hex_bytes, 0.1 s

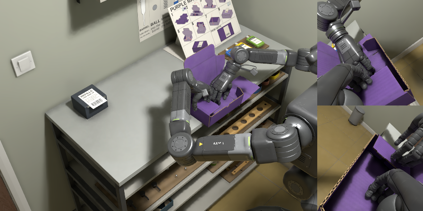R 249 1260 1372, -3 100 2, -74 -1 -68, 28, tips 15 25 124, 21 67 124, 4 69 125, -12 70 122, -27 72 109. L 148 1192 1274, 0 100 0, -72 0 -69, 62, tips 15 -9 124, 21 -88 125, 4 -84 125, -13 -86 122, -27 -84 111. Base. Camera 2177, -2 68 73, 100 3 0

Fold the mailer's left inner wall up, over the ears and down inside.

7F3806704800800800C078008008008008008008008008008008008008008008007F88018058008008005BD800800800800800800800800800800800800800800800800800800
